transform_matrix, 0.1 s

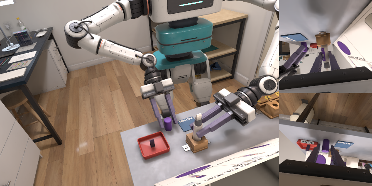R 482 -201 34, 70 12 -70, -17 99 -1, 46. L 578 -126 81, 21 -92 -33, 97 22 0, 27. Base. Camera 947 -297 540, -81 1 -59, 12 98 -14
right matrix: -0.692 -0.171 0.701 0.482 -0.124 0.985 0.118 -0.201 -0.711 -0.005 -0.704 0.034; gripper: 0.046
left matrix: -0.072 0.975 0.212 0.578 0.321 0.224 -0.920 -0.126 -0.944 0.002 -0.329 0.081; gripper: 0.027
base: 0.000 0.000 0.000

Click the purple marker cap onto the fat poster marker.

right matrix: -0.692 -0.171 0.701 0.483 -0.124 0.985 0.118 -0.201 -0.711 -0.005 -0.704 0.033
left gripper: 0.000
